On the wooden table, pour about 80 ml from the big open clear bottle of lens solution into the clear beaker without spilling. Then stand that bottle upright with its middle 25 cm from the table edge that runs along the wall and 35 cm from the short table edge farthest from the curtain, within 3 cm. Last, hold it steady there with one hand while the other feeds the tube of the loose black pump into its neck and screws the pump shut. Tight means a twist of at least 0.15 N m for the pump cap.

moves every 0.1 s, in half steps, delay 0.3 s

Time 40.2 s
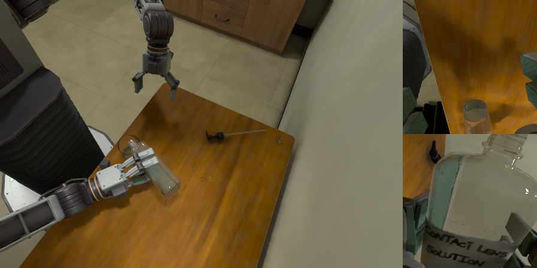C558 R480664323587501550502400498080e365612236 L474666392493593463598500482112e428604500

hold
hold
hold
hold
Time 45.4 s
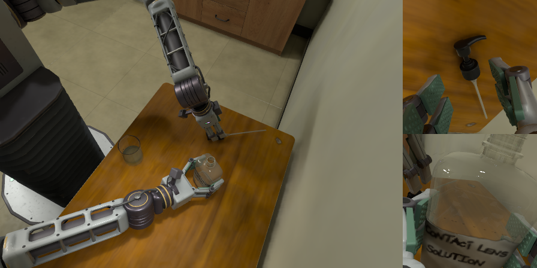C558 R522671320579525556558500418080e383637255 L529677366541591511475500597056e460592444

L516532504
L512522503
L504510502
hold
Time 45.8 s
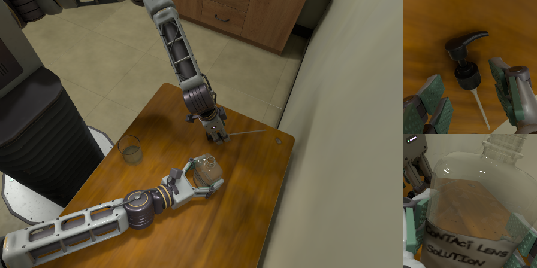C558 R522671320579525556558500418080e383637255 L535687368541591510477500597056e462597442

hold
L498498499501500498460
L498498499500500500460
L498498499500500500460
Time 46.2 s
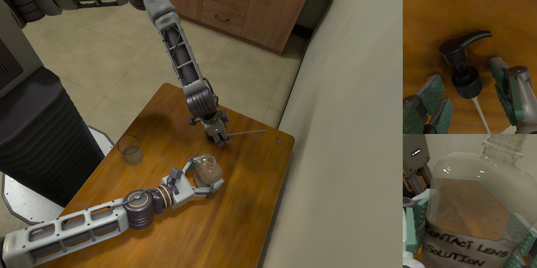C558 R522671320579525556558500418080e383637255 L537690368541591510477500597056e462599441

L498498499500500500460
hold
hold
hold
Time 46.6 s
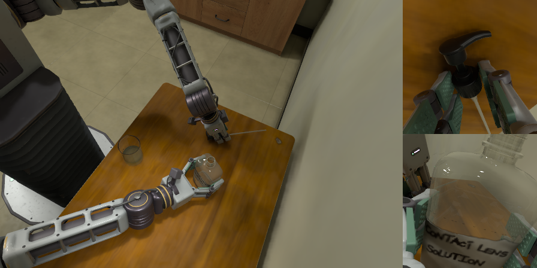C558 R522671320579525556558500418080e383637255 L537690368541591510477500597028e462599441

hold
L498490499
L498476499
L500454500
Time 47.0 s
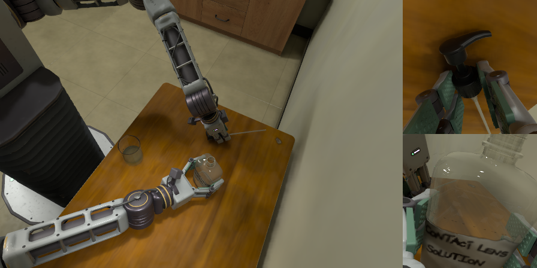C558 R522671320579525556558500418080e383637255 L537690368541591510477500597028e462599441

L498432499497498501500e496476505
L494412493492494509500e493468506
L492400488485488515500
L490398483481484520500
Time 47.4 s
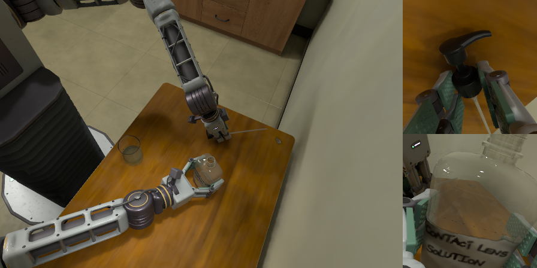C558 R522671320579525556558500418080e383637255 L537686368541590510477500597028e462598442

L489404480477482523500
L489406480475482522500e498486495
L489404480475482522500e497482492
L489404480475482522500e498484488
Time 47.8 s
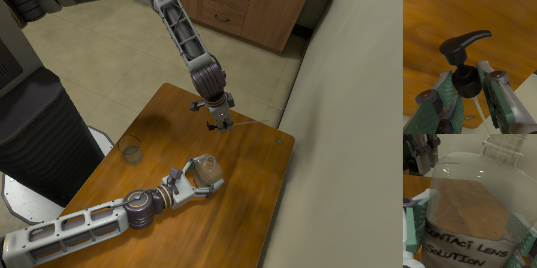C558 R522671320579525556558500418080e383637255 L536667366532595504469507595028e460592445

L490404478475482524500
L490404478475482524500
L490406478477484523500
L487406479477484523500
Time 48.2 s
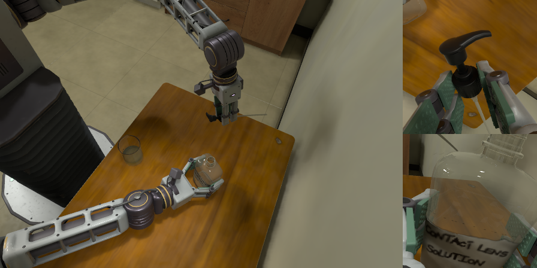C558 R522671320579525556558500418080e383637255 L534648361517598490455517588028e459588445

L487406479475482522500e500482474
L488408477475482522500
L488410477475482522500
L487420475475482524500
